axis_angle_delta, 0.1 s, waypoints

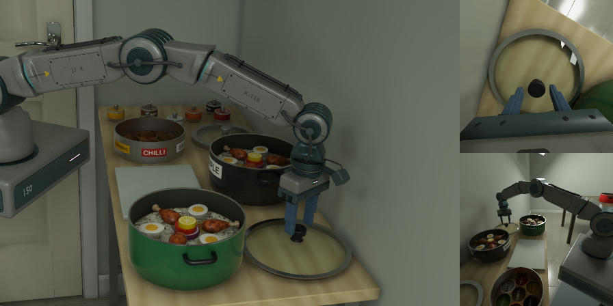R 764 16 65, 0 1 -100, -48 -88 0, 51. Base. Camera 886 -1059 668, -23 89 -39, 96 28 7

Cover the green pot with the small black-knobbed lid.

position: 0.0 0.0 -1.4; rotation: -0.65 -0.05 -0.76 0.4
base: 0.0 0.0 0.0
